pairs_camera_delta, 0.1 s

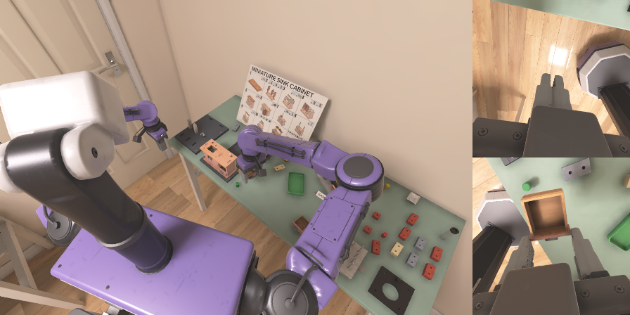R 59 70 901, 6 63 78, 85 -44 29, 53. L -333 -48 1050, 5 63 78, 72 52 -46, 5. Base. Camera 865, -5 -63 -78

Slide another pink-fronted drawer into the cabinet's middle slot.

R: position x=-28 y=-7 z=-1 rotation rx=+1.0 ry=+6.7 rz=+8.7 grip=-10 | L: position x=+0 y=+0 z=+0 grip=+3 | base forward=+0 left=+0 turn_left=+0.0
